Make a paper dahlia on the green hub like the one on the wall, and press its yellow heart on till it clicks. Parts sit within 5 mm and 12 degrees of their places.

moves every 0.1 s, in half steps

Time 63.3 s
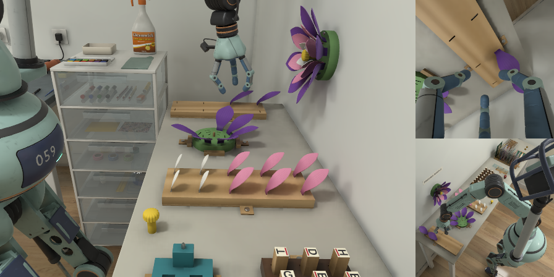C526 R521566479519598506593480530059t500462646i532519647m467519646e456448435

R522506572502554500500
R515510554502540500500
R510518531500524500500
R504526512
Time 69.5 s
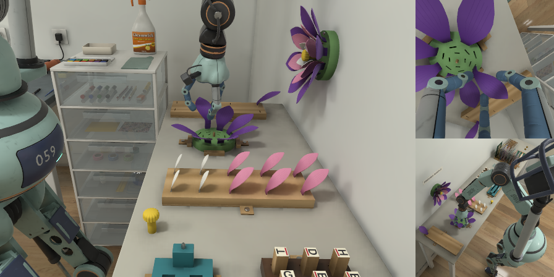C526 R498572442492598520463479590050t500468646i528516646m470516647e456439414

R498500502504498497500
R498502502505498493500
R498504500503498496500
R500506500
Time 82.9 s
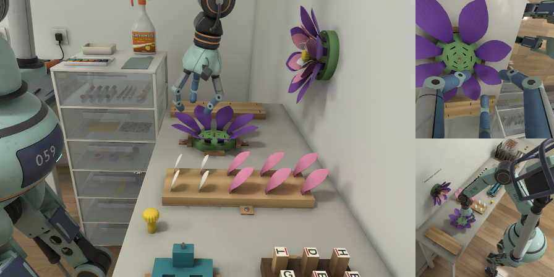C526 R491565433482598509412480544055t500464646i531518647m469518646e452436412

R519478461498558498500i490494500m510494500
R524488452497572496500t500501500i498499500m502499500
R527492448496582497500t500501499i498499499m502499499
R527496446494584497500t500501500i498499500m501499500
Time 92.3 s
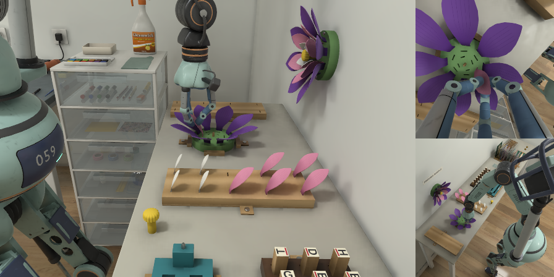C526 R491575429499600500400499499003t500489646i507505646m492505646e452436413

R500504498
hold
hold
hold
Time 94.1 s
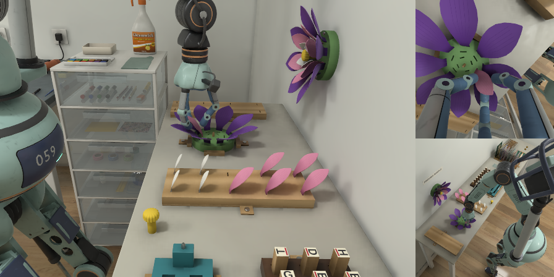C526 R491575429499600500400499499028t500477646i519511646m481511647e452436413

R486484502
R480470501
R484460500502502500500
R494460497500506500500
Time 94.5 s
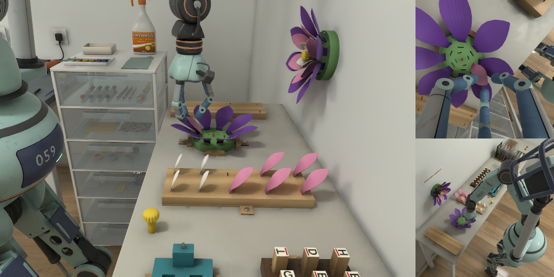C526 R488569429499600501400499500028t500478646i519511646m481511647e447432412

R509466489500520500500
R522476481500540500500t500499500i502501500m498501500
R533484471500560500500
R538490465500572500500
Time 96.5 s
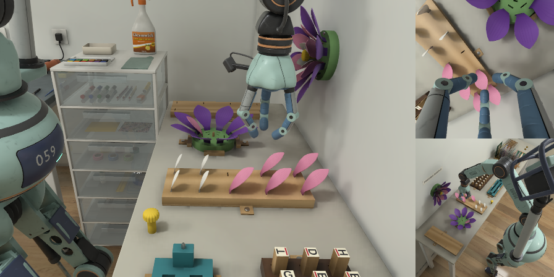C526 R529563390500600501594500535032t500476646i521512646m479512647e462445394

R532506469500564500500
R523510479500546500500
R513520488500524498500
R503526496500508498500
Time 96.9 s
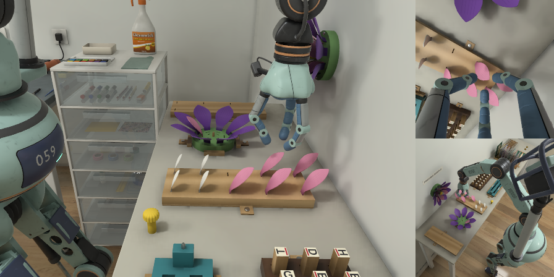C526 R534566385500600501600500500032t500476646i521512646m479512647e466449391

R500518500
hold
hold
R500500500
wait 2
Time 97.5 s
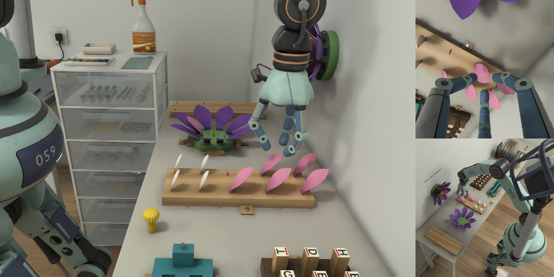C526 R534568385500600500600500499032t500476646i521512646m479512647e466451391

R498512500
R498522500498498502500
R500526500
R500524500t500505500i496497500m505497500
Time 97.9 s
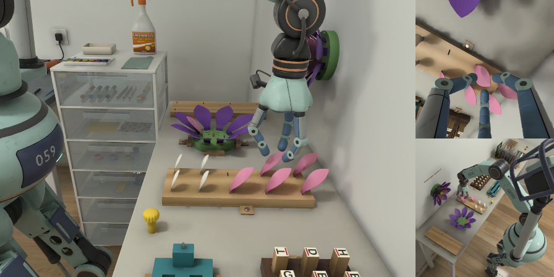C526 R534572385499600500600501500032t500476646i521512646m479512647e468453391

R500520500
R500514500t500505500m505497500
R500510500t500505500i496498500m505497500
Rt500505500i496498500m505497500
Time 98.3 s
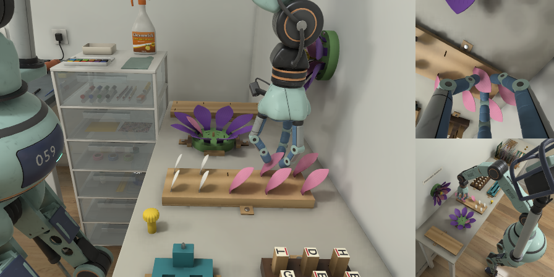C526 R534575385499600500600501500021t500482646i517509647m485509647e469455391

R500502500t500505500i496498500m505497499
Rt500505500i496498500m506497499
R500502500t500505500i496498500m505497500
Rt500505500i496497500m504498500
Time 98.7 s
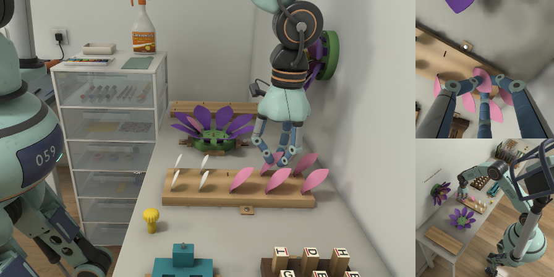C526 R534576385499600500600501500009t500488647i512507647m490506647e470455391

Rt500499500i495497500m499500500
Ri495497499m499500499
Ri494496499
Rt500503499i498498499m504498499
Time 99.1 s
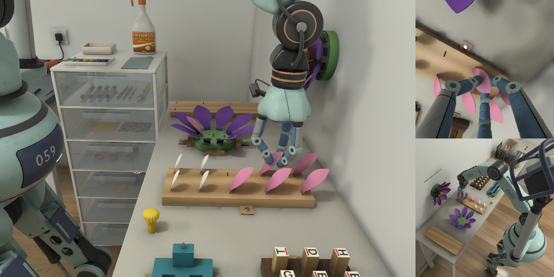C526 R534576385499600500600501500007t500487647i508505647m490506647e470455391

R500498500t500506498i498498498m505497498
R500496500
R502492500t500504498
R502486500m502498499
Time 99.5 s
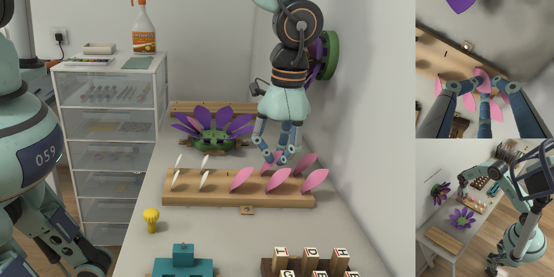C526 R534575385499600500600501500004t500488647i508505646m492505646e469455391

R500472500
R500456500
R498446502500496498500
R495446507500490500500i498499499m502499499
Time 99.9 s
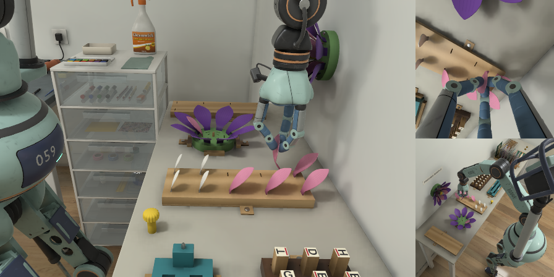C526 R534566385500600500600500501002t500490646i507504646m493504646e466449392

R485458522500474500500
R475472538500454500500
R466484551500436502500
R462492560500426502500
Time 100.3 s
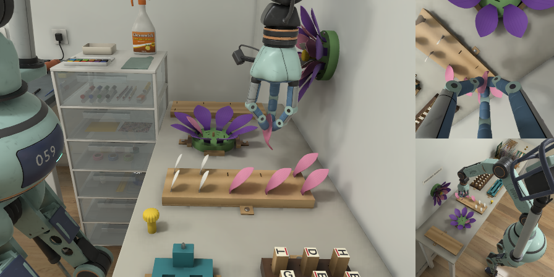C526 R529559392500600500594500533002t500490646i507504646m493504646e460443395

R458496564500420500500
R456498564500418500500
R456500566500416502500
R458502564500418502500
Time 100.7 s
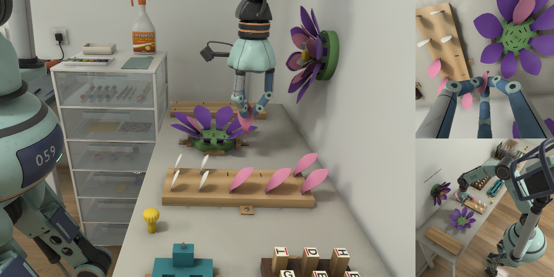C526 R519559407500600500557500582002t500490646i507504646m493504646e455437402

R458500564502418502500
R456500564500420502500
R456500564500420502500
R458504562500420502500
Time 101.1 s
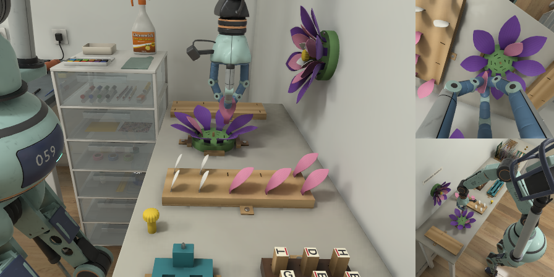C526 R510559421499600500498500600002t500490646i507504646m493504646e451434408

R463506557500426502500
R470510546500440500500
R478522533500458500500
R488532518502478502500
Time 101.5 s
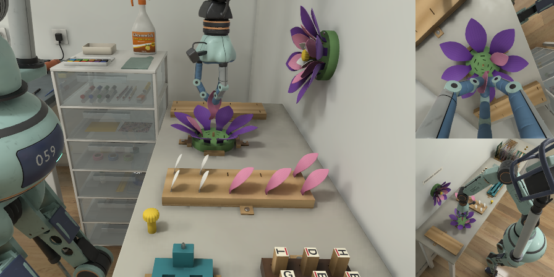C526 R503562431499600499453501588002t500490646i507504646m493504646e449433413

R495534507502492502500
R498532502500498500500
R500520500
hold
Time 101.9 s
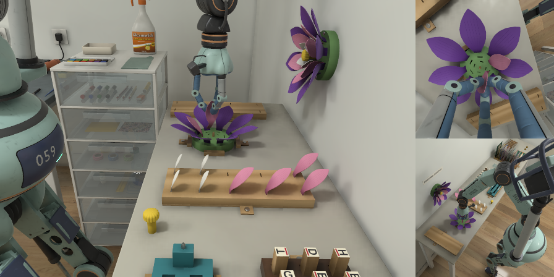C526 R502568432499600499450500586002t500490646i507504646m493504646e452436414

hold
hold
hold
R498510502502504500500
R499520504504508499500
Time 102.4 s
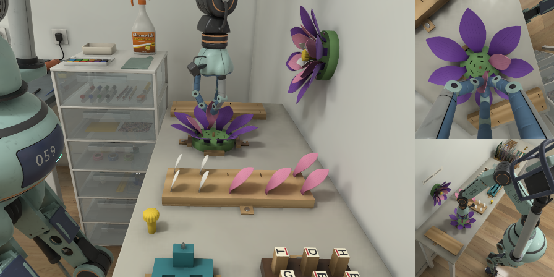C526 R502569432499600500451500587002t500490646i507504646m493504646e453437414

R498518502502506500500
R498512502
R495504509
R492500513
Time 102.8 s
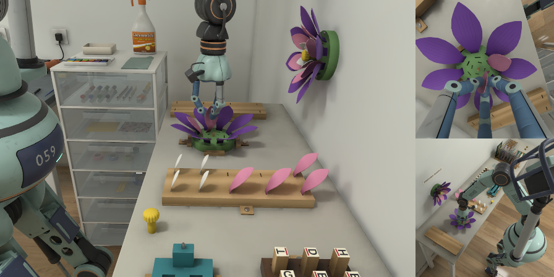C526 R501571433499600501453499588002t500490646i507504646m493504646e454438415

R490500517
R490500519
R490502517
R490504517
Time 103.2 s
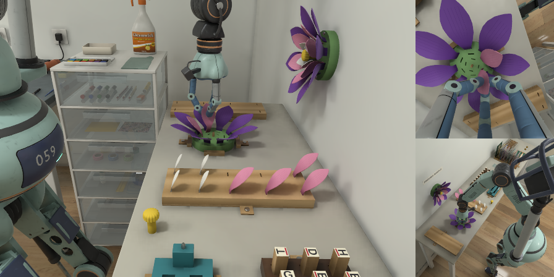C526 R499571437499600501453499588002t500490646i507504646m493505646e453438417

R490506517
R492508515i498498499
R495510509
R499512504
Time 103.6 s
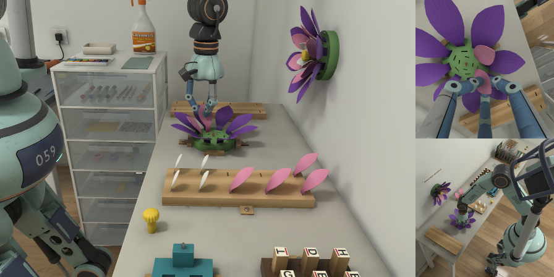C526 R498573440499600501453499588002t500490646i507505646m493505646e453438419

R498512502
R500512500
hold
Rt500502500m502497498
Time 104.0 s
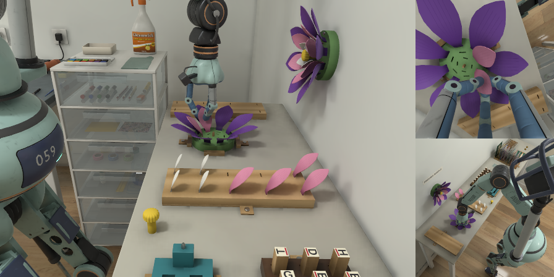C526 R497575440499600501453499588003t500490646i507505646m493505646e455440419

hold
hold
Rt500501499i499499499m501498499
Rt500500499i500499500m500500501
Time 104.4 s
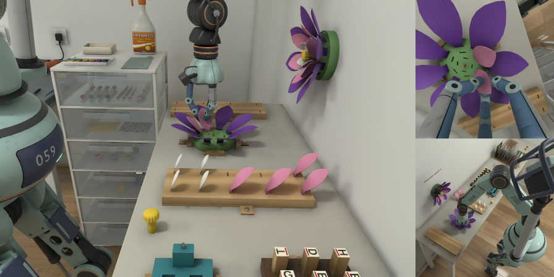C526 R497575440499600501453499588003t500490646i507505646m493505646e455440419

Rt500498500i502501500m498501500
Rt500496500i504502500m496502500
Rt500489501i511506500m489506500
Rt500488500m489505500
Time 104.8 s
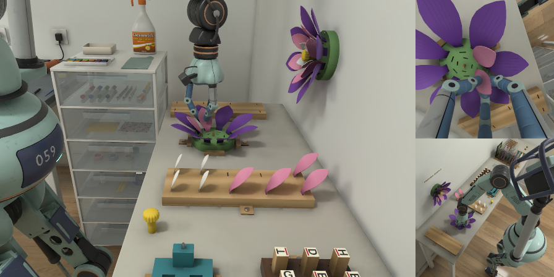C526 R497575440499600501453499588017t500482646i514508646m487509646e455440419

Rt500493500m492504500
Rt500498500
hold
hold
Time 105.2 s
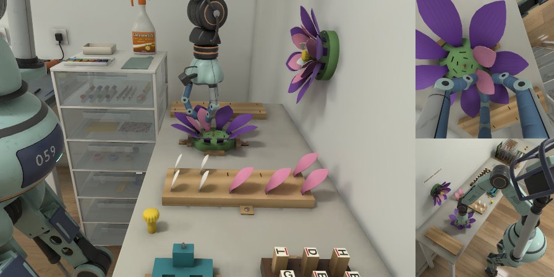C526 R497575440499600501453499588028t500478646i519511646m481511646e455440419

hold
R498498502
R495490507
R490478515
